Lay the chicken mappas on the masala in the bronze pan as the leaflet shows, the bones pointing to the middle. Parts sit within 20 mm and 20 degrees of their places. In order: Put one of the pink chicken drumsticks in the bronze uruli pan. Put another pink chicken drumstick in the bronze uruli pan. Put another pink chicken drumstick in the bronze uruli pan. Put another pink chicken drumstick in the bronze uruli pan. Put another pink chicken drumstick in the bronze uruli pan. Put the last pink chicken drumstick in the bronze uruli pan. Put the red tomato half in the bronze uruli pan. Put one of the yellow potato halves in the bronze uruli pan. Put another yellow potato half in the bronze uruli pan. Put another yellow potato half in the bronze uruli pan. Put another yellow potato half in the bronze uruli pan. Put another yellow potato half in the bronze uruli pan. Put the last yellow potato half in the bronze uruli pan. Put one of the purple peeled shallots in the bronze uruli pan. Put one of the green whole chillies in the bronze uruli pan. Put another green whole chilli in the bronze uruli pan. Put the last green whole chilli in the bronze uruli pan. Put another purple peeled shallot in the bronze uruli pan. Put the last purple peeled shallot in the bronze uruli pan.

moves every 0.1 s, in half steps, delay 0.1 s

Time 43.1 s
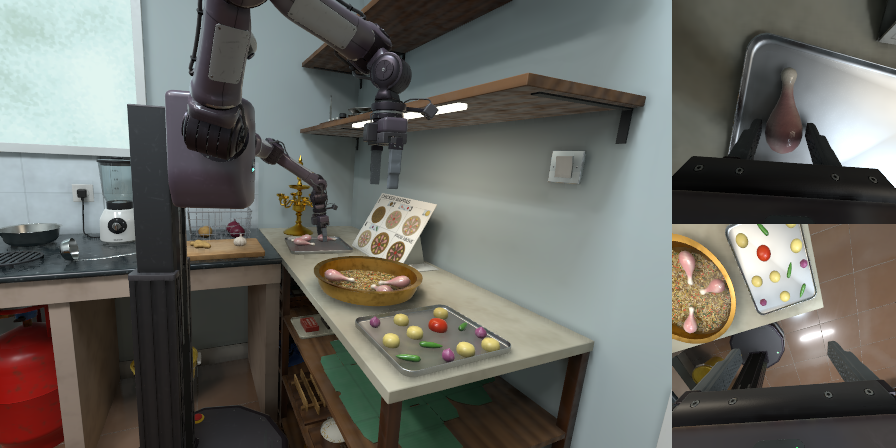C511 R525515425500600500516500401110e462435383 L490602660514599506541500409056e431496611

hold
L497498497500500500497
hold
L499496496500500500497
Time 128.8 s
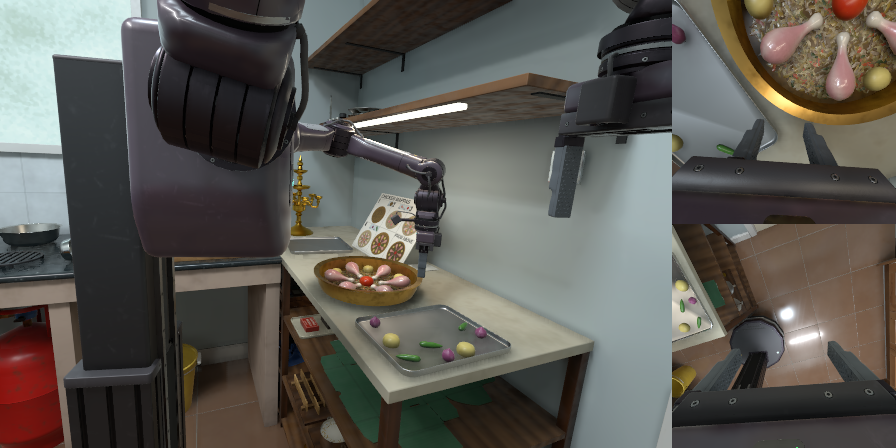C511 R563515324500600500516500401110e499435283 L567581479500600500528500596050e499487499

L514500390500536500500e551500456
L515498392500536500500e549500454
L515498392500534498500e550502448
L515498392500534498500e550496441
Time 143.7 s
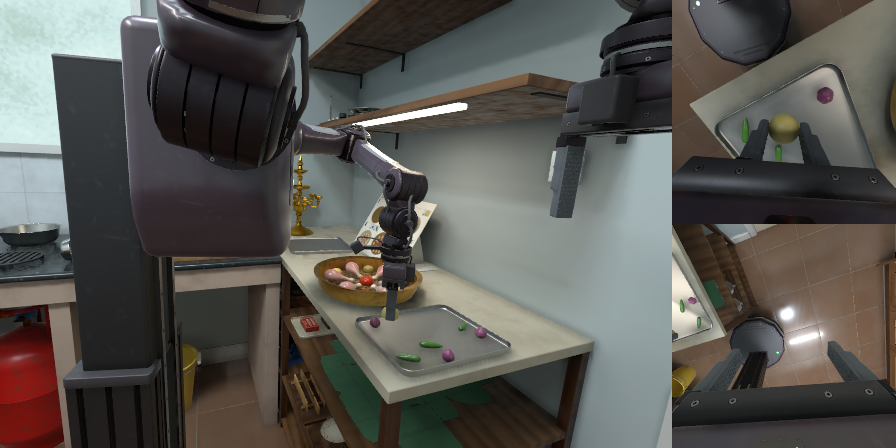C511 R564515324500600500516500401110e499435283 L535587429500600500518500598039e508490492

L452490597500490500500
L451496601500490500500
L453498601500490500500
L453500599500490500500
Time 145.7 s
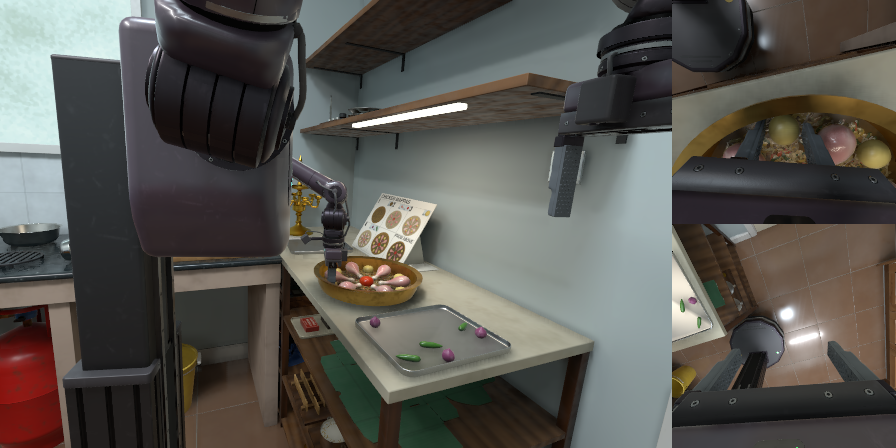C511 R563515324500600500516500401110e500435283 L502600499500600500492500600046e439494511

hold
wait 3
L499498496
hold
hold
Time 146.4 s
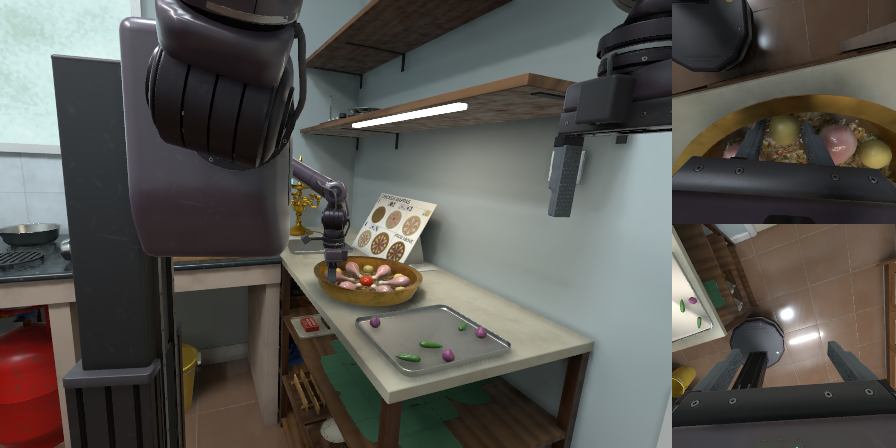C511 R563515324500600500516500401110e500435283 L502600499500600500492500600046e439494511

hold
L499478496
L499454496
L504430489
L507420478500502500500
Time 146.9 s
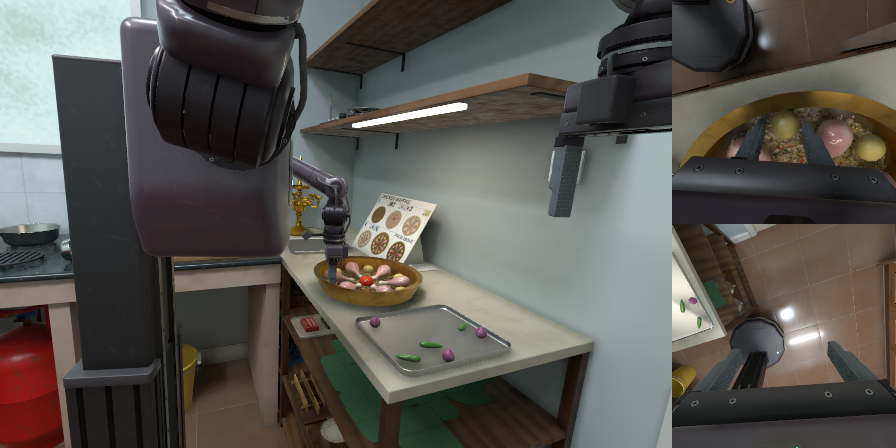C511 R564515324500600500516500401110e500435283 L502596498500600500493500600046e437494510

L517434459500516500500
L529456438500528500496
L540476423500534502500
L542488415500538502500
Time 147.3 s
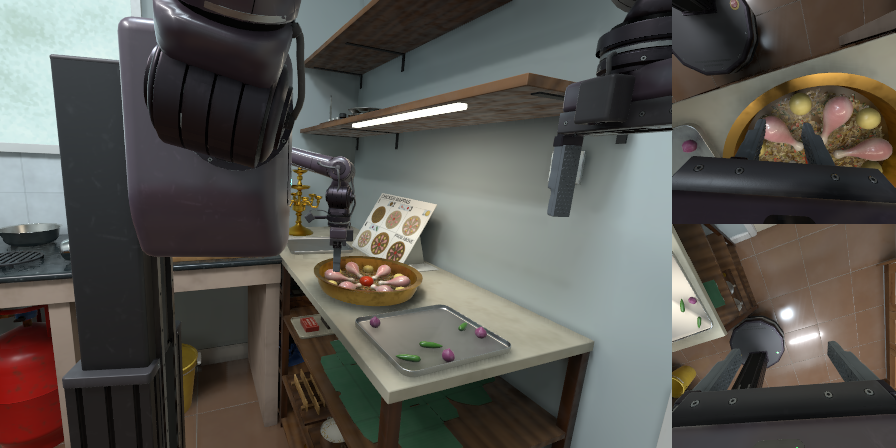C511 R563515324500600500516500401110e500435283 L506582490501600500503500600046e439493511

L543496410500538500500
L541498411498536498500
L541498411498536498500
L541500411500538500500e619488481
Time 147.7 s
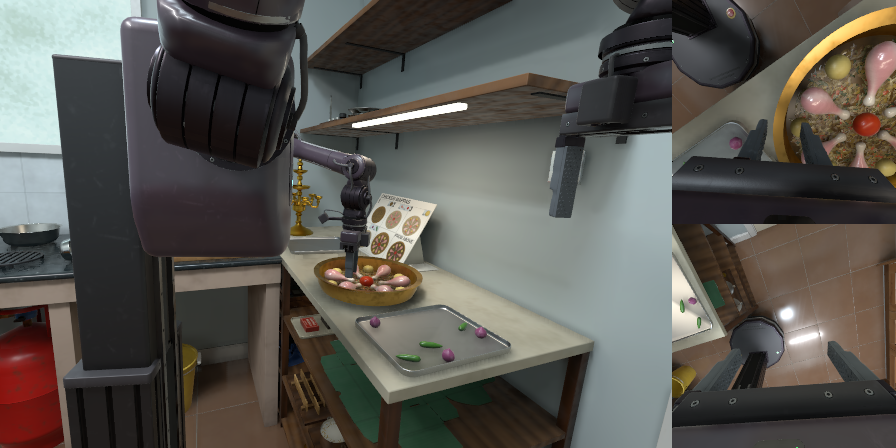C511 R564515324500600500516500401110e500435283 L516581471500600500531500595042e460491513

L542504413500538500500e617486472
L539508419500536500500
L530522434500530500500
L525534447500522498500
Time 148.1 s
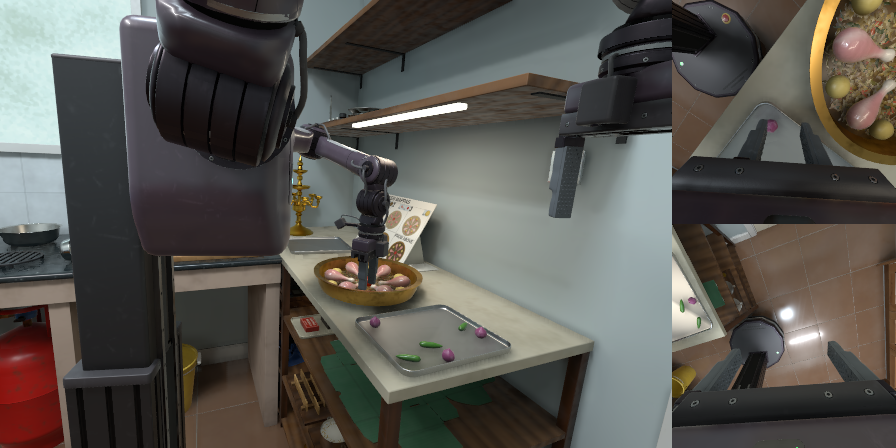C511 R564515324500600500516500401110e500435283 L526582453499600500557500582042e484489508

L513540468500512498500
L507534484
L501520494
hold
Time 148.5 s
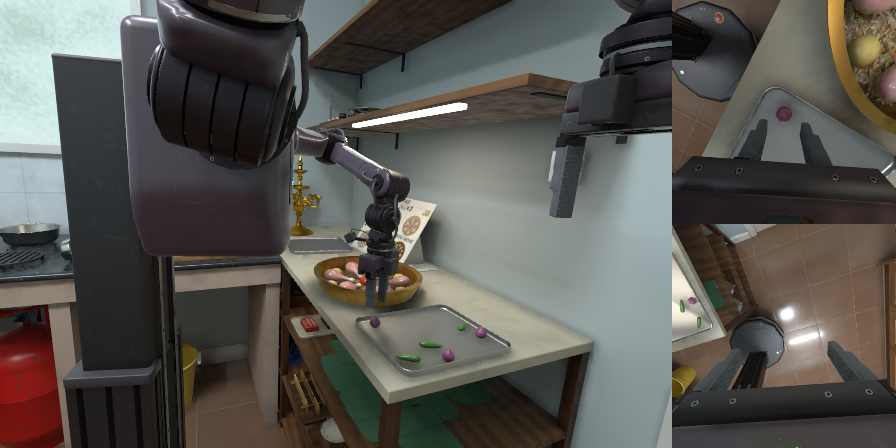C511 R564515324500600500516500401110e499435283 L530590445500600501565500576042e494493502

hold
hold
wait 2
L498500502
hold
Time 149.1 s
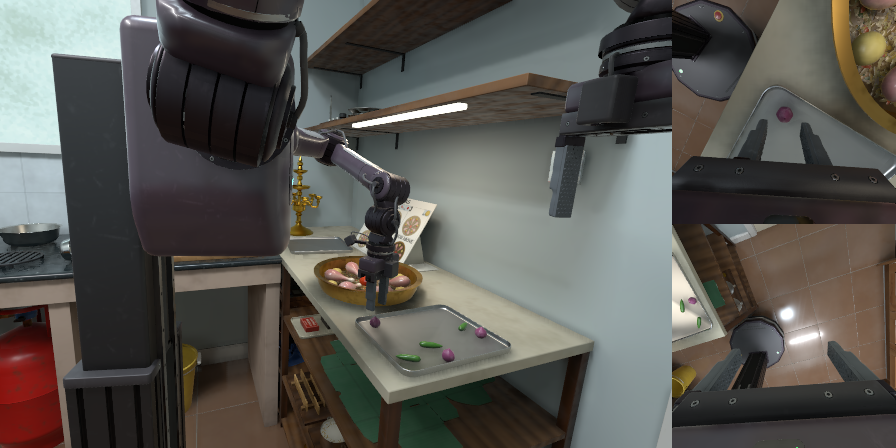C511 R564515324500600500516500401110e499435283 L530591444500600500565500576042e495493502

hold
hold
L498518500
L498538500
L498546500
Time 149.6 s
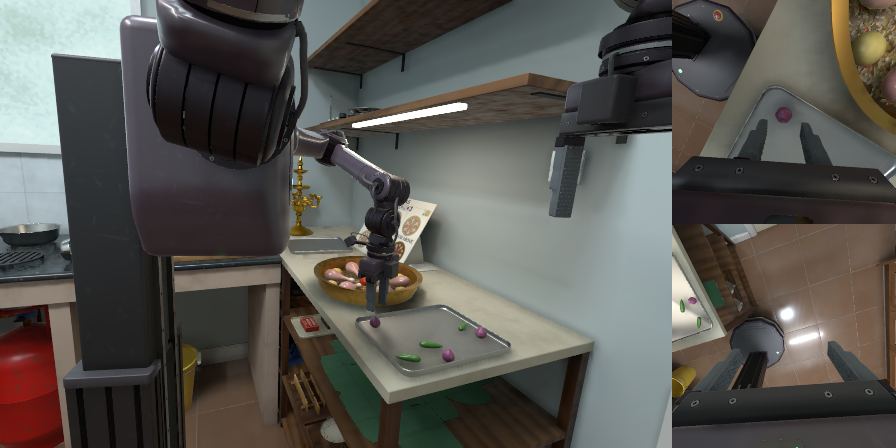C511 R563515324500600500516500401110e499435283 L530592445500600500565500576042e495494502

L498542500500500500497e512514491
L498534500
L498522498
L498510498
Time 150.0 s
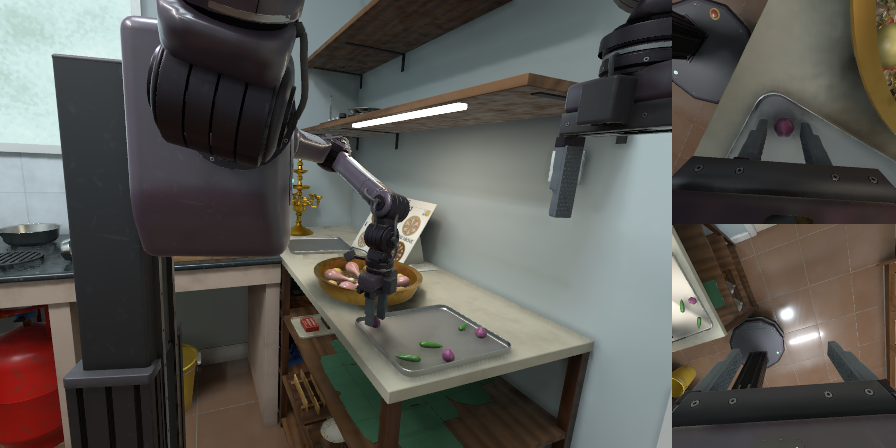C511 R564515324500600500516500401110e499435283 L530602445500600500565500576042e497498501

L498502500500500500497
hold
L498498500500500500497
hold
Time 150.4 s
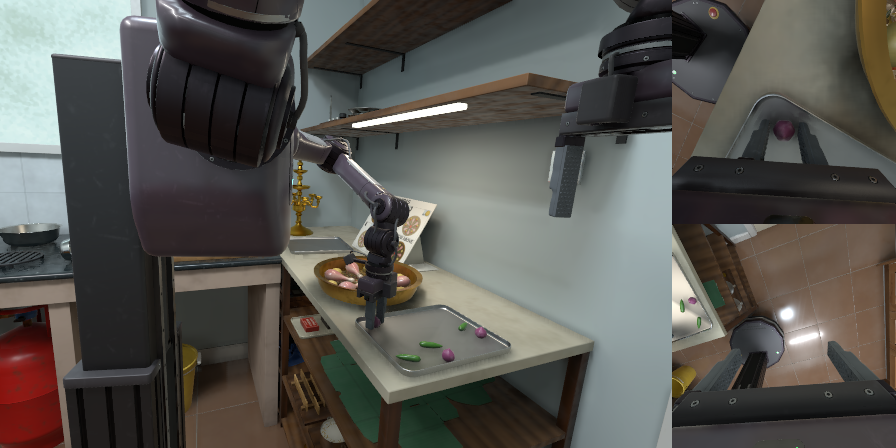C511 R563515324500600500516500401110e499435283 L530603445500600500565500576036e497498500

L498498500500500500497
hold
L498500500500500500497
hold
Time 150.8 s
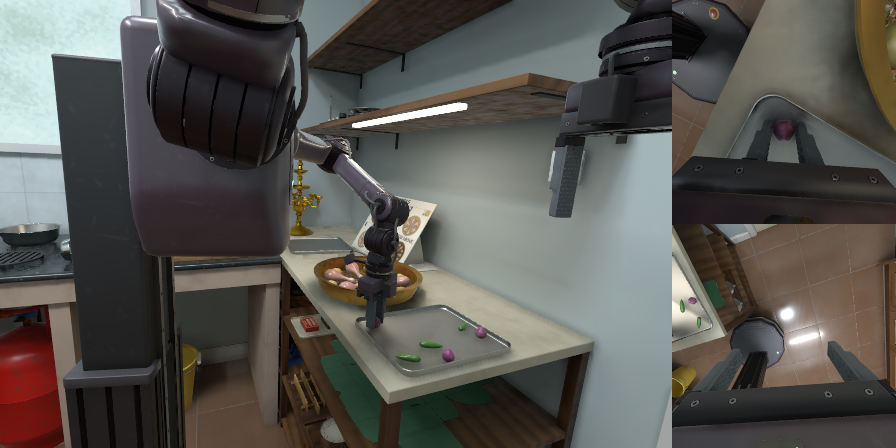C511 R564515324500600500516500401110e499435283 L530603445500600500565500576030e497498500

L498498498500500498497
hold
L498498500
L498486500
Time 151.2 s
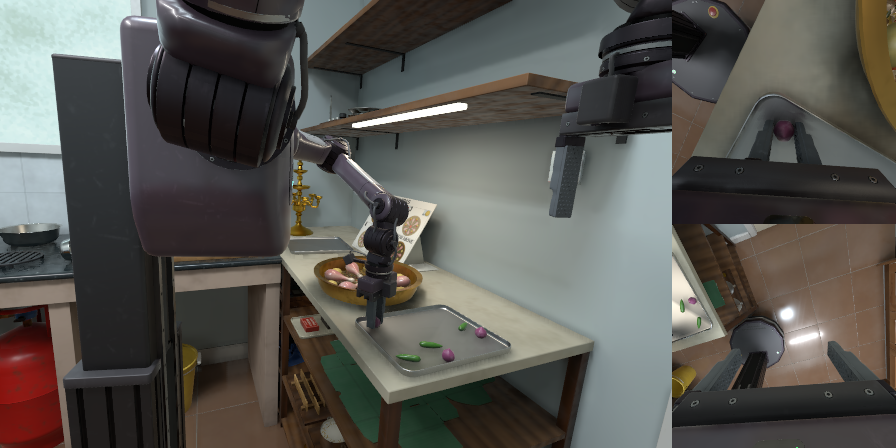C511 R564515324500600500516500401110e499435283 L530603445500600500565500576026e497498501

L498470500
L498456498
L500450500
L500466500
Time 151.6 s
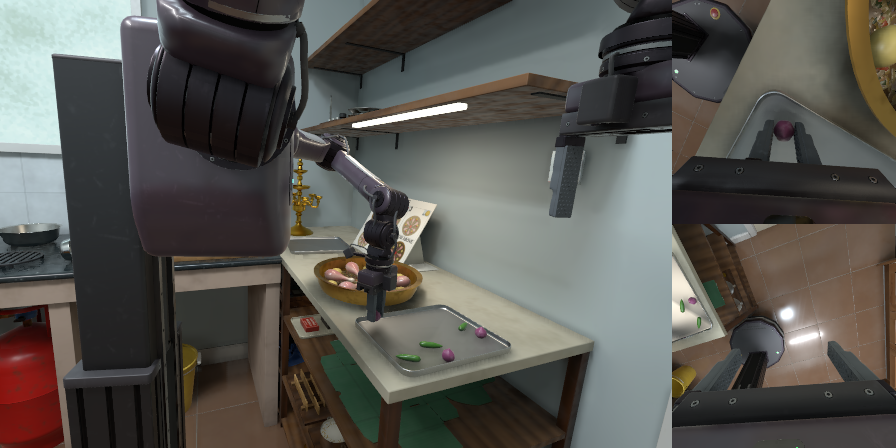C511 R564515324500600500516500401110e499435283 L530598445500600500565500576026e495496502

hold
L498498500
hold
L498496500
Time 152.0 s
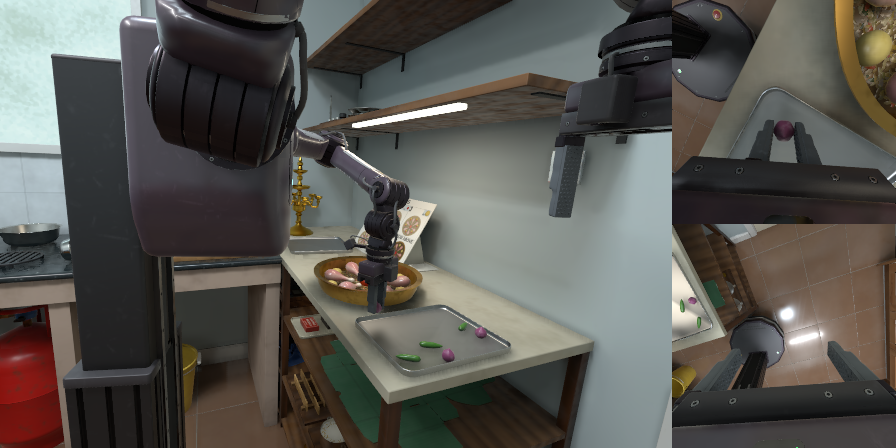C511 R564515324500600500516500401110e499435283 L530593445500600500565500576026e495494502

L497480507
L498464517500498500500
L498458535500490500500
L496460556500482500500e452480525
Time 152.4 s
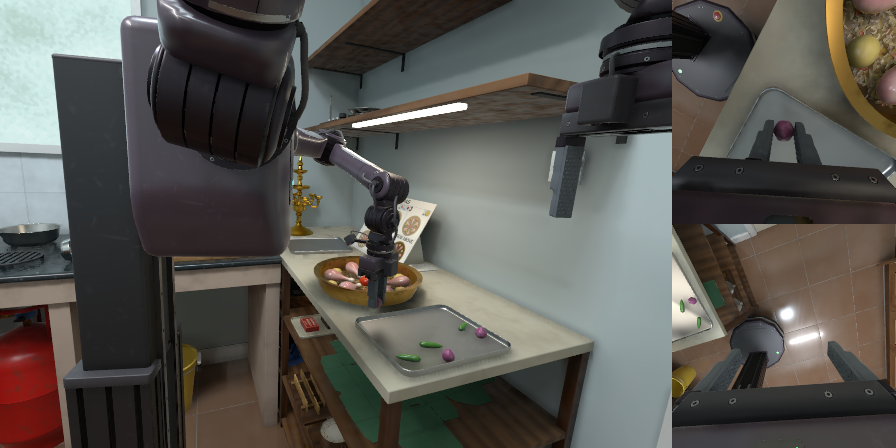C511 R564515324500600500516500401110e499435283 L530590446500600500565500576026e492493504

L495472577500474502500e436486527
L496486593500470500500e428494526
L498496599500468500500e431498522
L496500599500468500500
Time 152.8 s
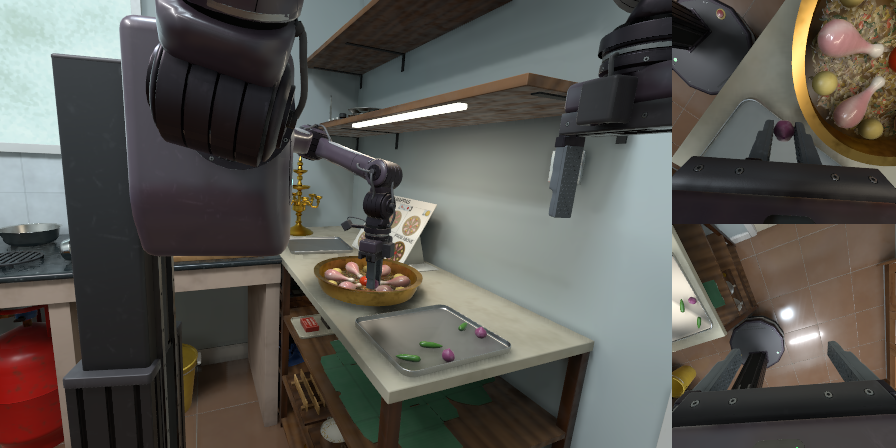C511 R563515324500600500516500401110e499435283 L529583463500600500550500587026e478490509

L495504597500468500500
L496510593500468500500
L497532579502474500500
L497554560502482500500
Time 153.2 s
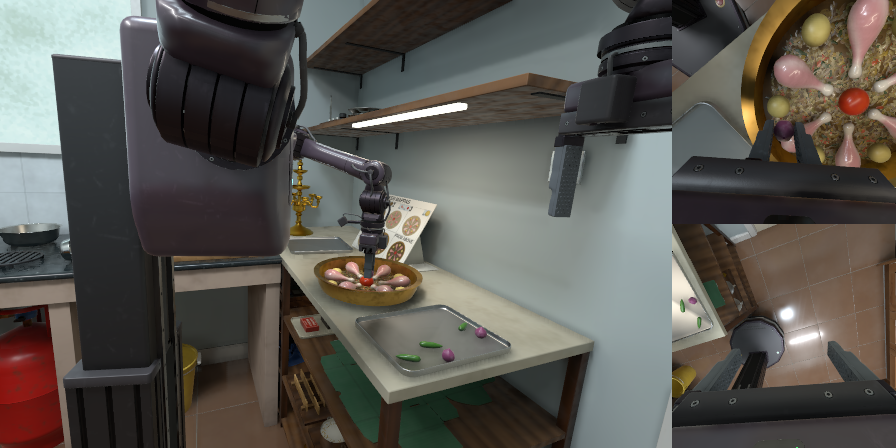C511 R563515324500600500516500401110e499435283 L529585484500600499527501596026e465491512

L496562538500490500500
L499556515
L498538502502500500500
L498522498502500500508
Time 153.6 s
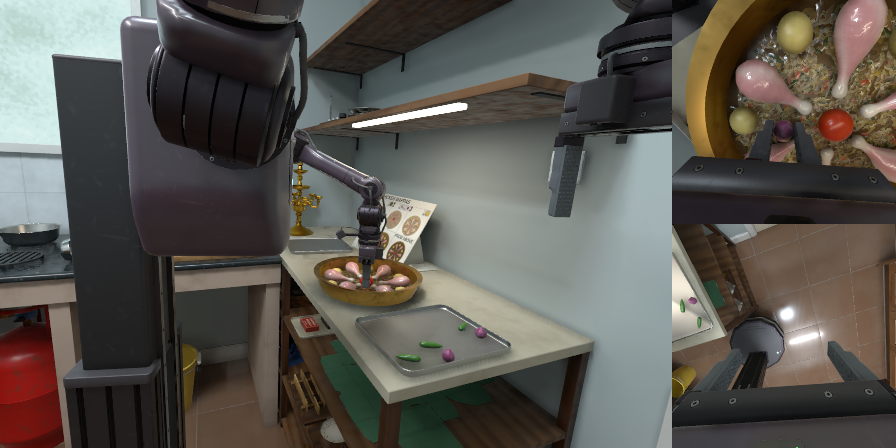C511 R564515324500600500516500401110e499435283 L529597494500600499519501598026e465493512

L498508498
hold
hold
L500498498
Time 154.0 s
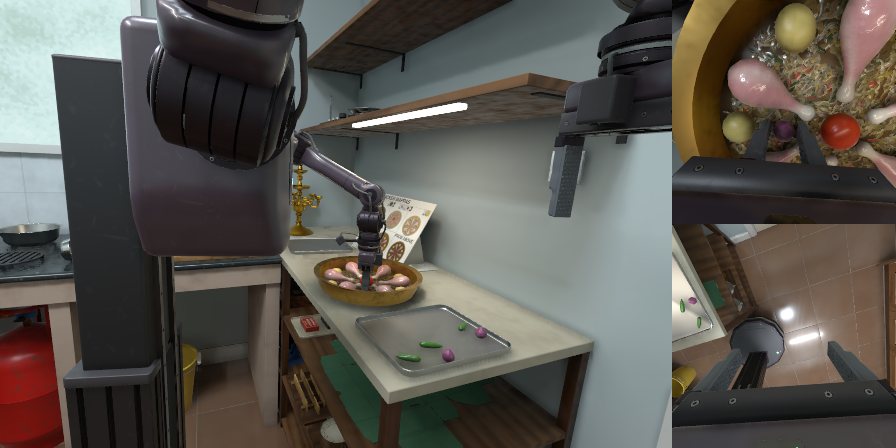C511 R563515324500600500516500401110e499435283 L528600494500600500519500598034e467494512

hold
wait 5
L497498497
hold
hold
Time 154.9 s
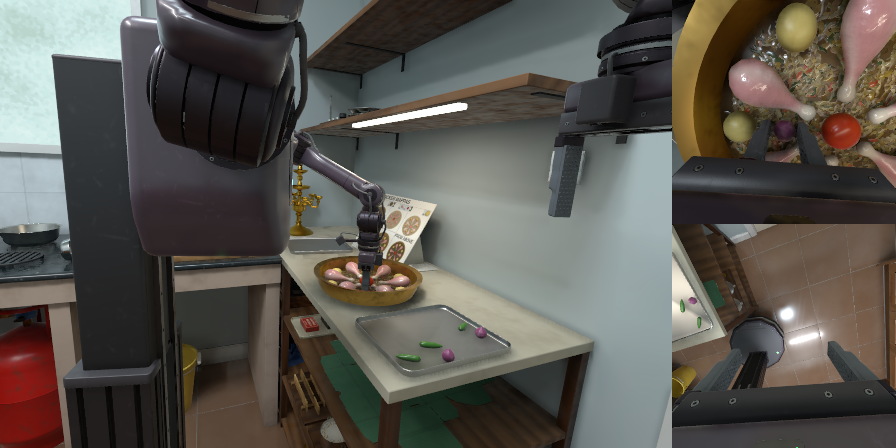C511 R563515324500600500516500401110e499435283 L528600493500600500519500598034e467494512

hold
L500478498
L501454494
L506434480
Re505500503 L514426462e512480499
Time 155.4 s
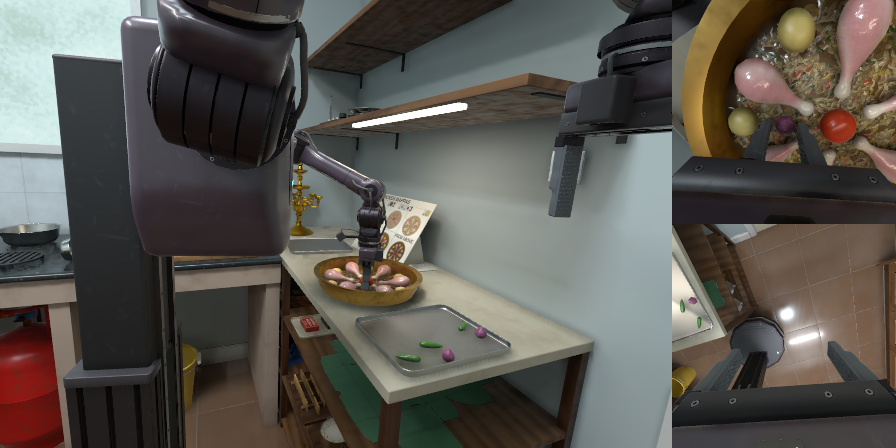C511 R564515324500600500516500401110e499435283 L529596493500600500518500598034e465493512

L524442435500498500500
L535466410500496500495
L538486397500496502500
L540496395500496502500
